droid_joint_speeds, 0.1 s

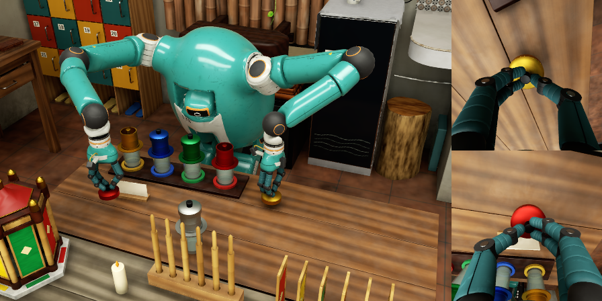R joints 124 41 -94 75 106 -78 129, 582 -50 865, 0 0 -100, 31 -95 0, 7, tips 0 -11 145, 12 12 146, -12 13 146. L joints 74 117 -67 138 -88 62 -149, 323 376 814, 1 0 -100, -97 25 -1, 6, tips 0 13 145, 12 -10 146, -12 -10 146. Torso joints 385. Base. Camera 1423 823 1723, -74 -41 -54, -47 88 -2

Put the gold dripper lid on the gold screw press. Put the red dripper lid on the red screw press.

[0.17, -0.06, 0.17, 0.42, 0.07, -0.12, 0.31, 1.00, 0.000, 0.000, 0.000, 0.000, 0.000, 0.000, 0.000, 0.000, 0.000, 0.03, 0.04, 0.02, -0.09, 0.15, 0.07, 0.03, 1.00, 0.000, 0.000, 0.000, 0.000, 0.000, 0.000, 0.000, 0.000, 0.000, 0.024, 0.000, 0.000, 0.00]
